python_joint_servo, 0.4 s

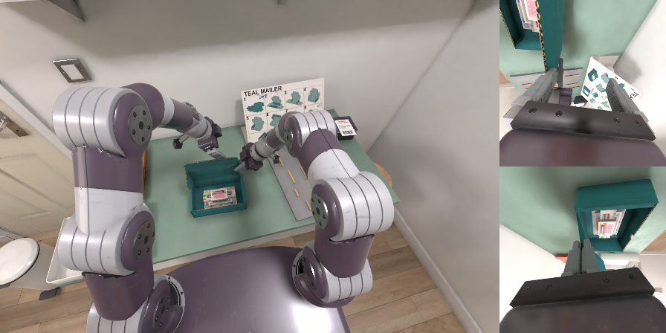R joints -2 23 58 65 62 39 -143, 505 -53 149, 17 56 -81, -98 1 -20, 7. L joints -15 31 3 103 36 22 -106, 531 11 277, 34 -32 -88, 94 7 34, 94. Torso joints 756. Base. Head -10 54. Camera 14 -13 842, 57 -10 -81, -17 -98 0
right.servo_j([-0.029, 0.405, 1.007, 1.136, 1.080, 0.679, -2.495])
right.gripper.move(0.007)
left.servo_j([-0.263, 0.534, 0.051, 1.804, 0.633, 0.385, -1.845])
left.gripper.move(0.094)
torso.move(0.756)
base.move(0.000, 0.000, 0.000)
head.move(-0.174, 0.950)

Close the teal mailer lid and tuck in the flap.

right.servo_j([-0.028, 0.413, 1.005, 1.130, 1.081, 0.679, -2.494])
right.gripper.move(0.000)
left.servo_j([-0.265, 0.563, 0.108, 1.816, 0.718, 0.384, -1.931])
